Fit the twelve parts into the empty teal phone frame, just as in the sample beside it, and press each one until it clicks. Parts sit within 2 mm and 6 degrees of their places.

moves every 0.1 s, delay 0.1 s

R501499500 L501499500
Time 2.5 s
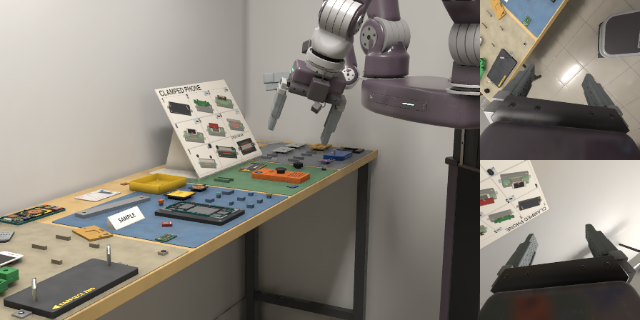C511 R514538732400507505493473404094e566467740 L527550563471592527596527510094e583447576

R501501500 L501502500
R501508500e500509500 L501508500e500509500
R501517500e500518500 L501516500e501517500
R501524500e500525501 L501523500e500523500
R501526500e499527502 L501526500e498524499
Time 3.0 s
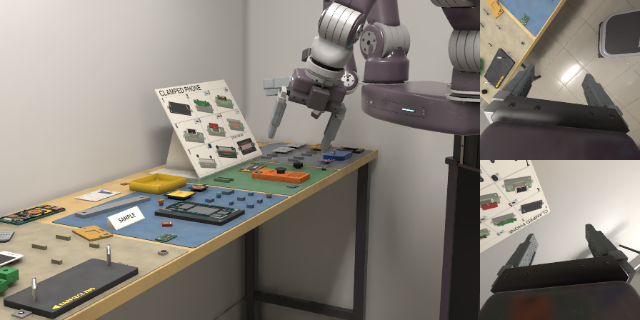C511 R514543732400507505493473404094e566471740 L527555563471592527596527510094e583451576

R501524500e499525502 L501525500e499523499
R501521500e500522500 L501521500e500522500
R501520500e500521499 L501520500e501522500
R502519500e501520499 L501519500e501521501
R502515500e502515497 L501516500e503519502
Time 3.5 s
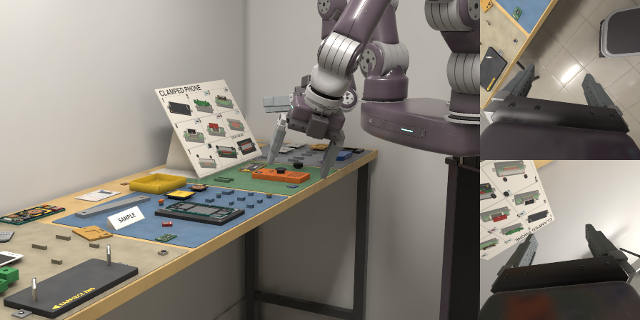C511 R514556732400507505493473404094e566484740 L527567563471592527596527510094e582463576

R501507500
hold
hold
hold
L501500500
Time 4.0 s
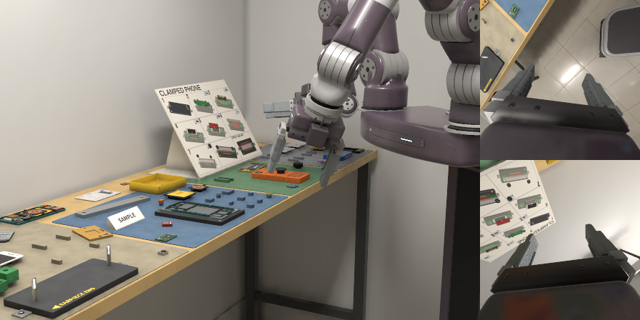C511 R514559732400507505493473404094e566488740 L527570563471592527596527510094e583468577

R500500499
R495502491502497500500
R488504480504493500460
R477508469509485500460
R469511460515477500472
R467512457518473500500
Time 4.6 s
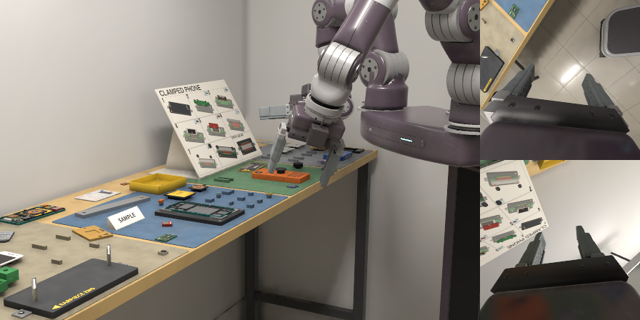C511 R509561724400507495504479402054e560490737 L527570563471592527596527510094e583468576

R470512457519472501500
R474512458520471502500
R477512459521471503500
R481511461522472504500
R483511463522473506500
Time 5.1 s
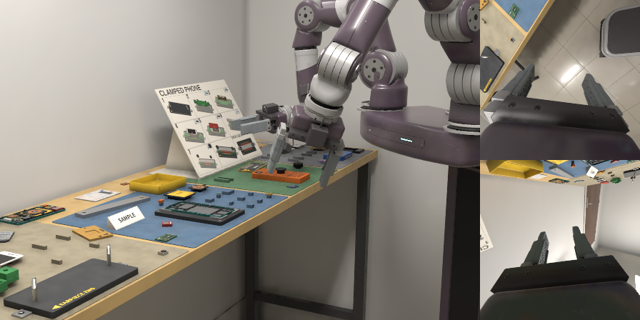C511 R494567702414513451550513414048e548492729 L527570563471592527596527510094e583467577

R487510466521474507500
R489510468520474507500
R490510470520474508500
R490509471520474510500
R491508472520475511500
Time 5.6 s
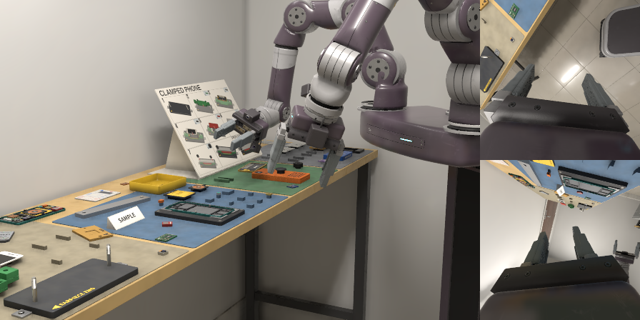C511 R486573684441527423578546457048e540493721 L527570563471592527596527510094e583467577

R492508474519476512500
R493508475519476513500
R492509474519475514500
R491508474518476515500
R491508476517477515500
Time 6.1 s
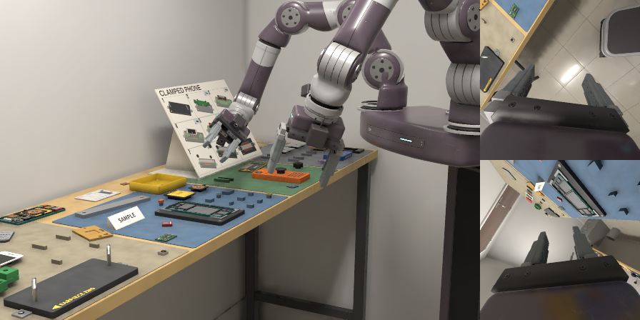C511 R481579668473547416568571518048e532494710 L527570563471592527596527510094e583467577

R490508476517477516500
R489508474516476518500
R488509473516476519500
R487510472515476520500
R486509471514477520500
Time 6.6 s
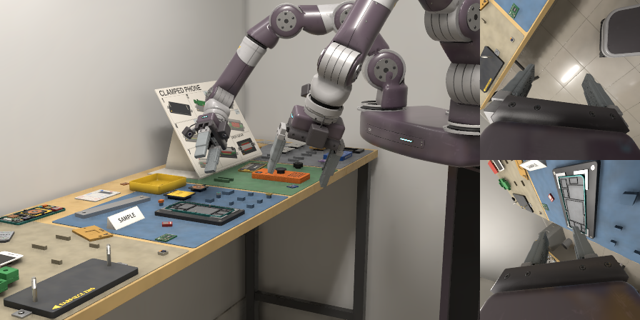C511 R476583656489563423531576558048e528496700 L527570563471592527596527510094e583467577

R486509471513478520500
R486509469513478520500
R485510466512478522500
R485512462511478522500
R485513460511479523500
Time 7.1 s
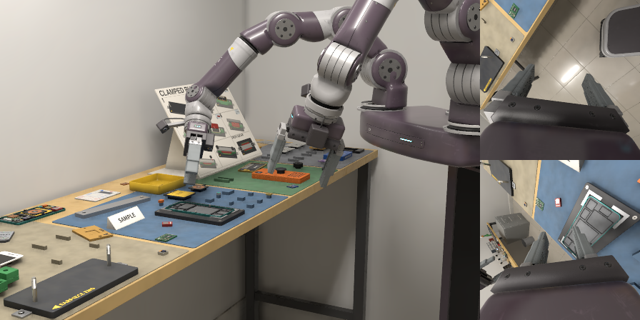C511 R468589639493577436476561576048e525501687 L527570563471592527596527510094e583467577

R486514457510479523500
R487514454509479524500
R488516453508480523500
R490518452507481522500
R492519453506483521500
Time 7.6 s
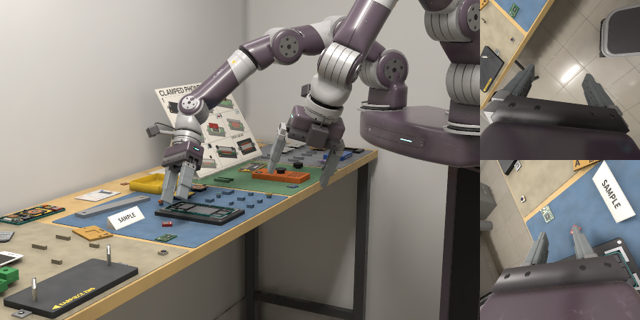C511 R461597616483582445429528565048e525512671 L527570562471592527596527510094e583467577

R495520456504485519500
R497519467503489514500
R499516481501494509500
R500509493500497505500
R500504499
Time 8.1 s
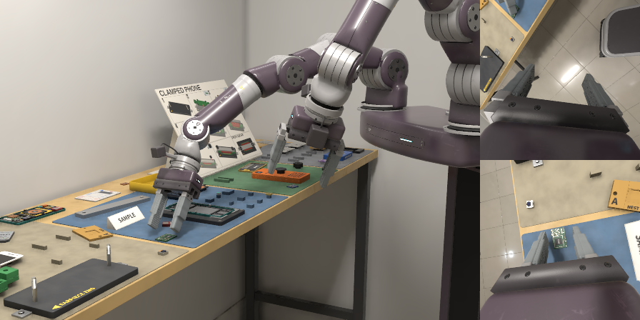C511 R458606596473580446411501546048e526528659 L527570562471592527596527510094e583467577

R500499501
hold
hold
R502501500
R503503499499500499492 L501499501
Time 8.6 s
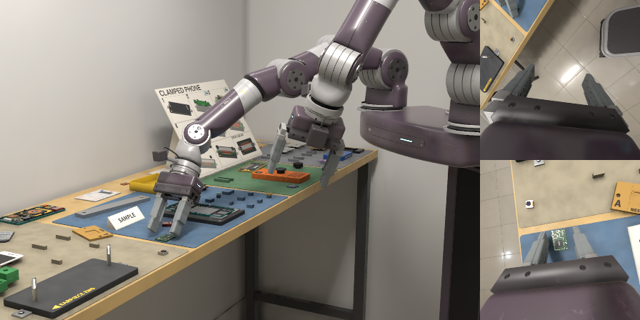C511 R458608596472579446411499545048e527529659 L527570562471592527596527510094e583467577

R503504499
R502504500
R501502500
hold
hold
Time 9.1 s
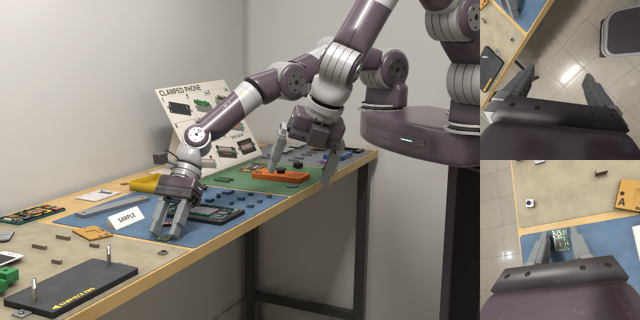C511 R458609595472579445411500545040e527531659 L527570563471592527596527510094e583467577

R501502501
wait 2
R501501501500500500486
R501500501
R502500500
hold
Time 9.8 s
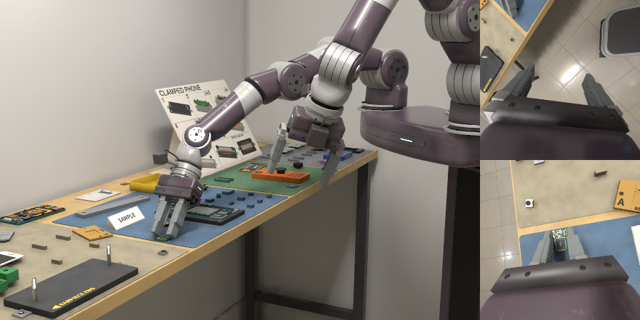C511 R458609595472579446411500545029e527531659 L527570562471592527596527510094e583467577

hold
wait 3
R502492505
R503484510
R503477523
R505477537
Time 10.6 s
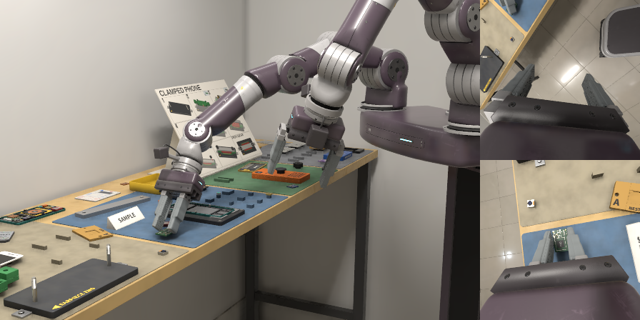C511 R459604599472579445411500546029e527524661 L527570562472592527596527510094e583467577

R506481546
R507487550e506479528
R507493551e507485529
R507496550e506488528
R507498550500501500500e506491527
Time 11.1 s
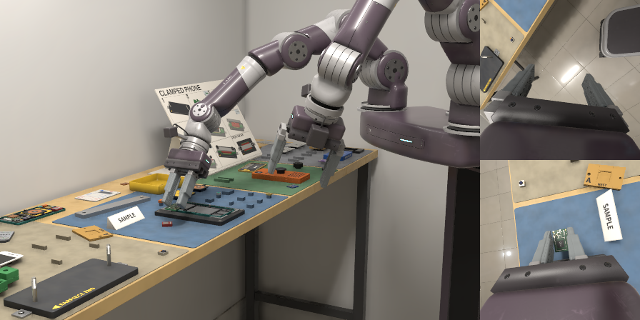C511 R461598621472579445411500546029e530514673 L527570562471592527596527510094e583468577

R507501551
R507503550
R506505547
R505508536
R504509523
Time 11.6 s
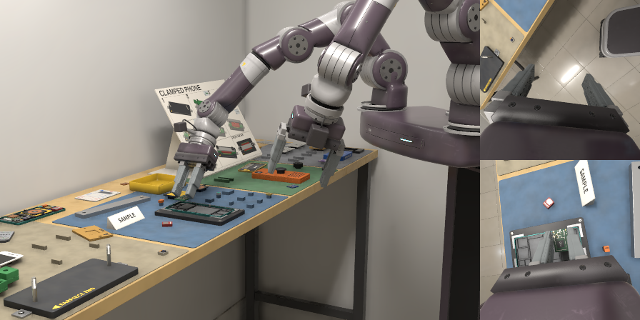C511 R464600646471579445411500546029e533510687 L527570563471592527596527510094e583467577

R502506511501500500500
hold
hold
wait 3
R501498500
R502498501
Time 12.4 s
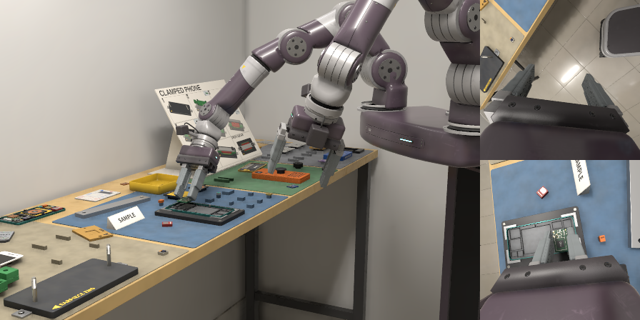C511 R464602650471579446411500546029e533512690 L527570563471592527596527510094e583467577

hold
hold
hold
R500502499
R499506498500499500500
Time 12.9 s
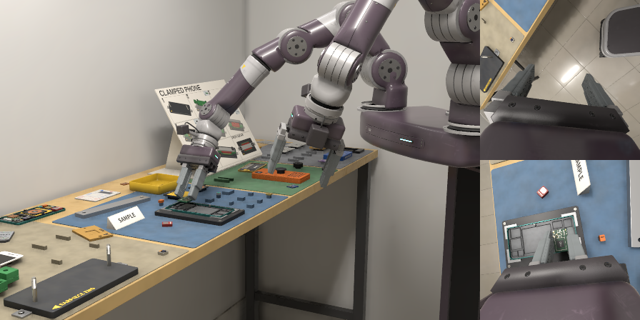C511 R464602650471579446411500546029e533511690 L527570563471592527596527510094e583467577

R500506498
R501504500
R501503501
R501503501
hold
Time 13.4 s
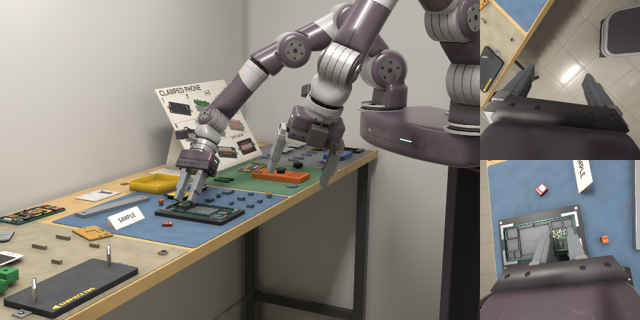C511 R464605650472579446411500546029e532514689 L527570563471592527596527510094e583467577

hold
hold
R501499500500500500503
hold
R501497500
R501492500
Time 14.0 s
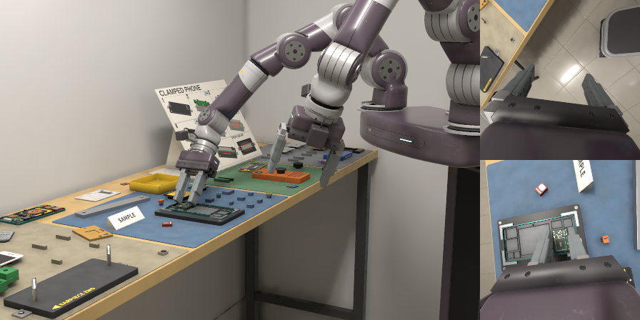C511 R464606650472579446411500546032e532514689 L527570563471592527596527510094e583467577

R501491500
R501494500
hold
R500498500
hold
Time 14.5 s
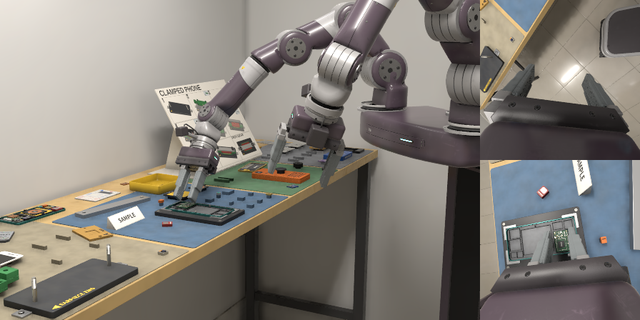C511 R464603649472579446411500546032e532512689 L527570563471592527596527510094e583467577

R501499501499500500468
R501499501
hold
hold
R501501500
R501505500
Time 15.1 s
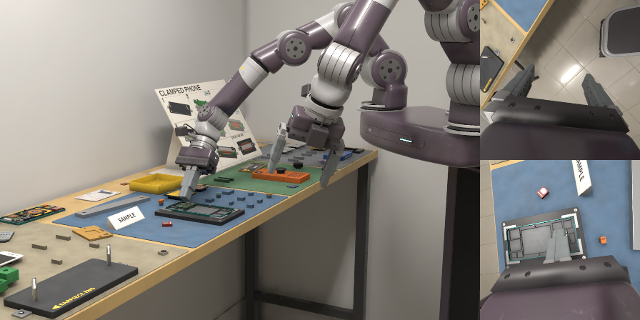C511 R464603650472579445411500546000e532512690 L527570563471592527596527510094e583467577

R501508500
R501509500
R501508501
R501511501
R501513501
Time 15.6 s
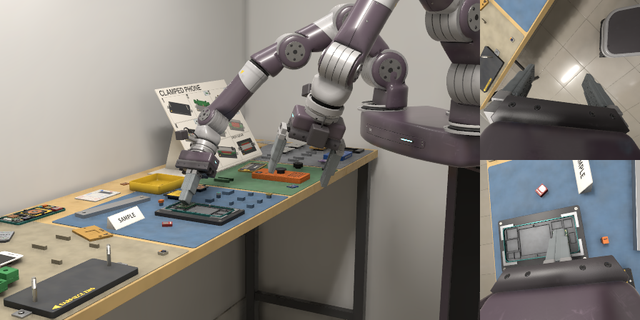C511 R464605649472578445411500545000e531515690 L527570563471592527596527510094e583467577

R501512500501500499500
hold
hold
R501503500
R501494501
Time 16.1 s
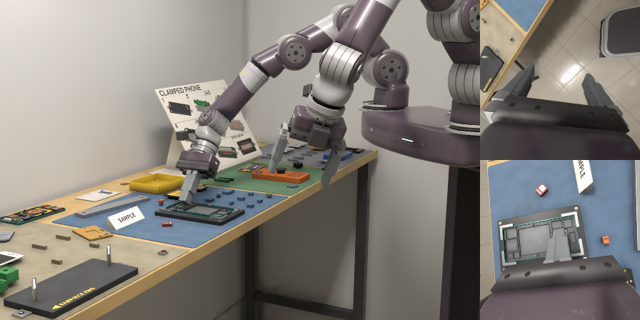C511 R464606649471578445411500545000e531516690 L528570562471592527596527510094e583468576

R503485505
R506478511500501500539
R513475523500503500500
R518476535500504500500
R521480543500505500500
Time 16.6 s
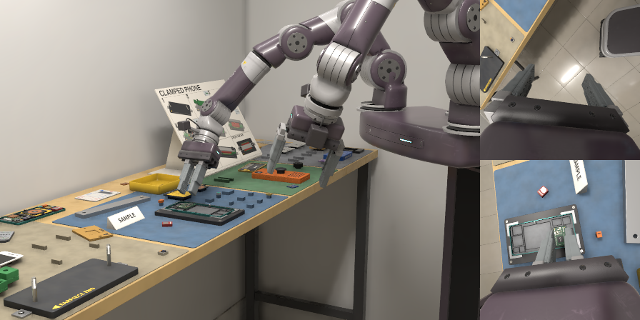C511 R466598654471579446412500547037e535507692 L527570562471592527596527510094e583467577

R522485547500505500500
R522488547500505500500
R522490548500506499500
R523491549500506499500
R523492549501506499500
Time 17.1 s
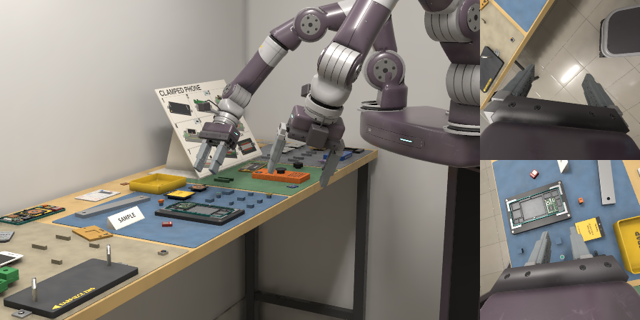C511 R476591678465578449417500556039e545497703 L527570563472592527596527510094e583468577

R522493547501505500500
R521494545500505500500e516494517
R517495536e512496514
R513496524500502499500e507497509
R507497513e503498504
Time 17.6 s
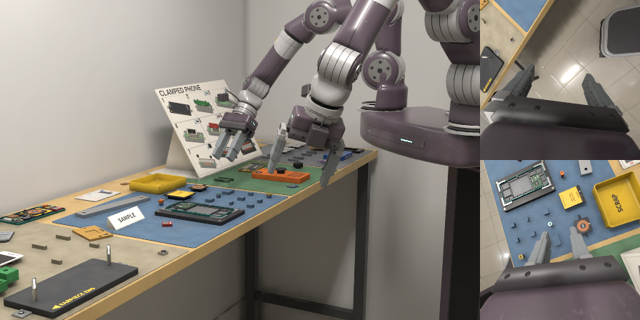C511 R486587702461578452422500563039e555492713 L527570563471592527596527510094e583468577

Re500500501
hold
hold
hold
B503499494
B507497485
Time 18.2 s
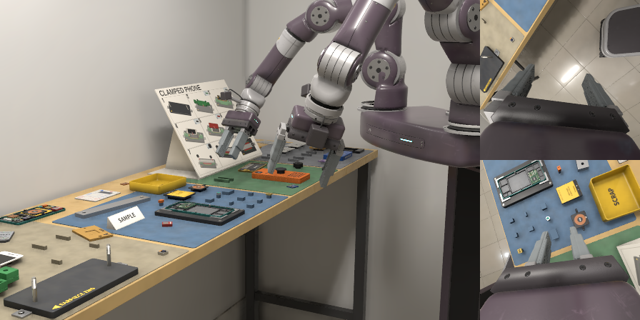C511 R487587704461579452423500563039e555492714 L527570563471592527596527510094e583468577

B513495473
B519493462
R499501501 B524491451
B527489443
B531487434
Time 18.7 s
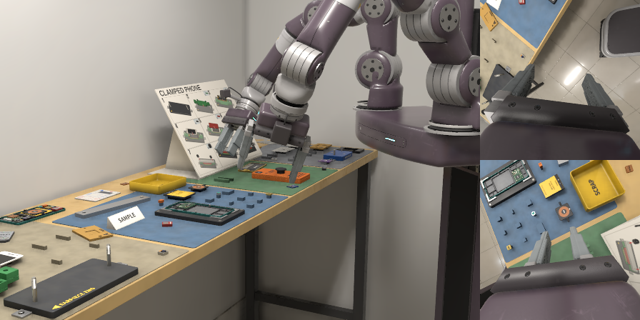C511 R485587718456579457430500571039e553492721 L509570574474592530596527499094e566468582

B534486428
B537485422
B538484419
B539483417
B539483417
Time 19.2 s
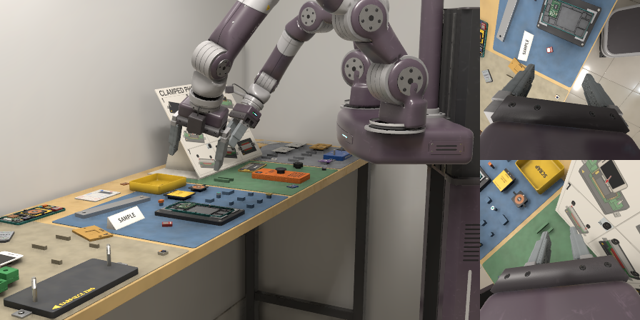C511 R486587754446579470451500587039e553492739 L472570608483592536593527474094e529468601

B538484419
B536485423
B535486427
B531487435
B527489442
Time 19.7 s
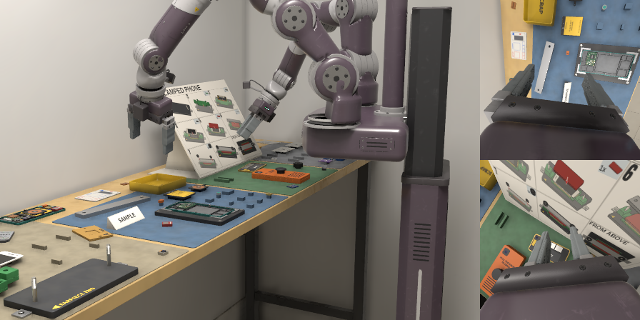C511 R498587792440579486478500597039e558492758 L443570656494592539582527449094e496467632

B523491451
B518493462
B514495472
B508497484
hold
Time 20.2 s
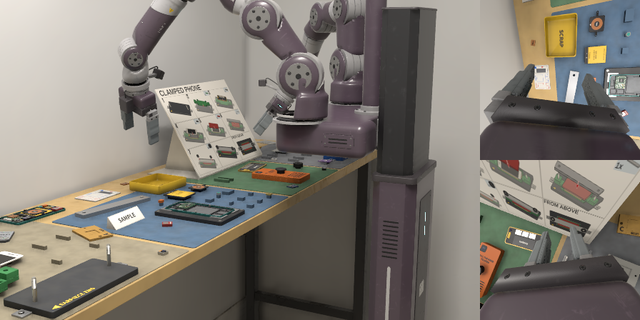C511 R510587812438579496494500600039e563492768 L433570686501592539572527436094e481467654

hold
hold
hold
hold
hold
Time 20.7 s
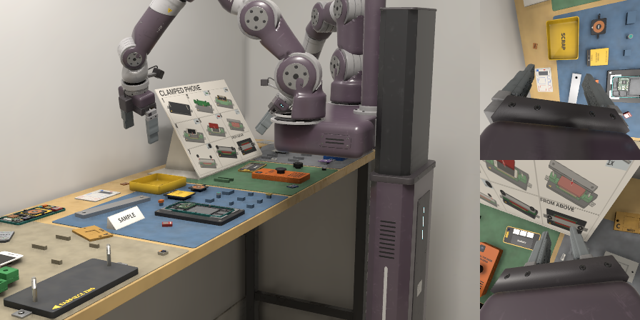C511 R511587812438579497495500600039e563492769 L432570688501592539571527435094e480468656

hold
hold
L495503508502495502500
L487507518503488504460
L481510525506479506460
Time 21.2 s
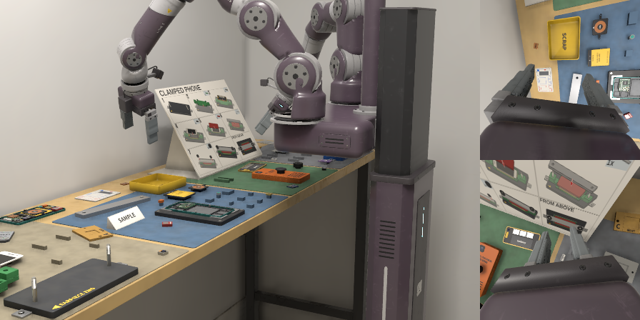C511 R510587812438579497495500600039e563492769 L431571689499592540573528437094e480468656

L477509526509472508460
L476508524511468509476
L476507520511467508500
L477507517511467507500
L478506515512467506500
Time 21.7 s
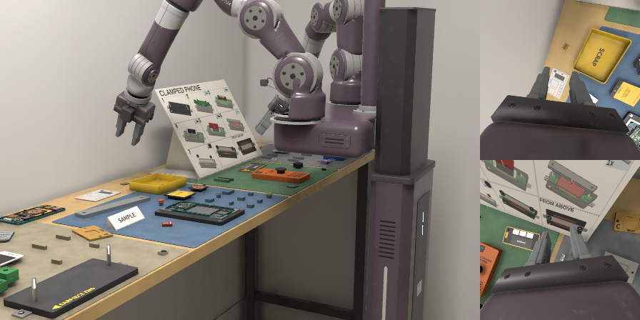C511 R510587813439579497495500600039e563492769 L420576702468584544588544482040e479472663

L481506513512467504500
L483505510512469503500
L488504507510476502500
L493503505507483501500
L496502503505488501500
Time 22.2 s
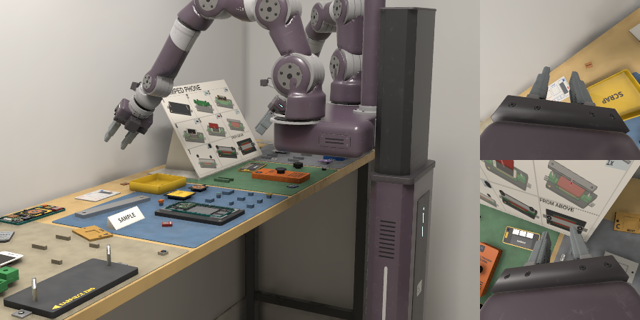C511 R510587813439579497495500600039e563492769 L410581708440573533579547540040e488488668

L499502502505489501500
L499502501505489500500e518532496
L496503502505488500500e502511505
L493504504507483500500e496506510
L492505505511477499500
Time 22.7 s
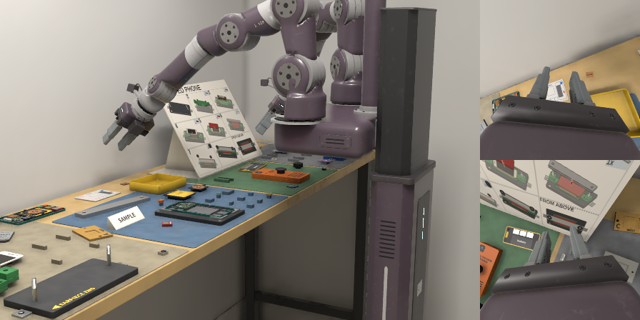C511 R510587812438579497495500600039e563492769 L408582710434570527570543557040e497503666

L493506505513472499500e496514515
L495507505513470498500e492509519
L495508506514469497500e489507523
L496510505515468496500e488509523
L498510505514468495500e487509522
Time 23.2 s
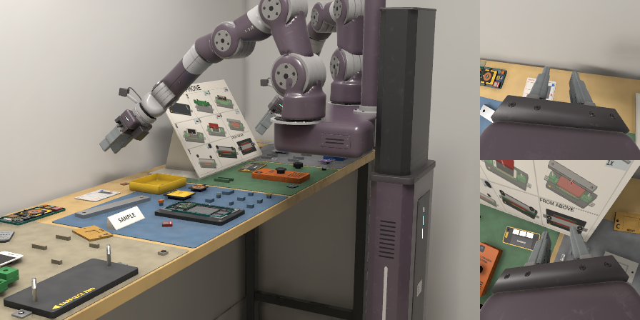C511 R510587813439579497495500600039e563492769 L404586713428569507534527590040e494508675

Re500500500 L501511505513469494500e488512521
L504512505513469492500
L506513505513469491500
L507514507512469491500
L509516507511469490500
